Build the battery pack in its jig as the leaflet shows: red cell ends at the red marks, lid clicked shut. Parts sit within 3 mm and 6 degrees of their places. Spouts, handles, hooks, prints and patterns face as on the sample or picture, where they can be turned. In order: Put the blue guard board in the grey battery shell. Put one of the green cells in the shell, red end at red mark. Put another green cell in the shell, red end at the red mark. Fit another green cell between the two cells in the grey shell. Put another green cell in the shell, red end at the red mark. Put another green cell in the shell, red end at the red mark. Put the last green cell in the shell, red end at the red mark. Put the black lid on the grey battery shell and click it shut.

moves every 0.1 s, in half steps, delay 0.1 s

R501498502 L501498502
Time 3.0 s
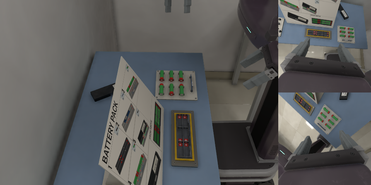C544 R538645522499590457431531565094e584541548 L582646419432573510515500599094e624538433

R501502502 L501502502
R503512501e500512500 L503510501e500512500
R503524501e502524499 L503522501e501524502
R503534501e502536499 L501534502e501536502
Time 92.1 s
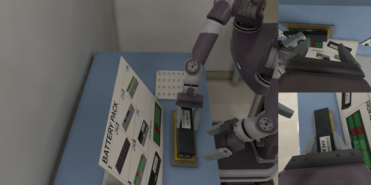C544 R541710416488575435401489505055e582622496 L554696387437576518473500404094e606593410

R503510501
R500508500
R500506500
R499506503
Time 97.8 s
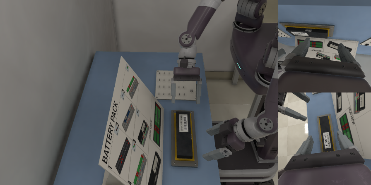C544 R540688429496573432400500506081e583605508 L554696387437576518473500404094e606593410

done
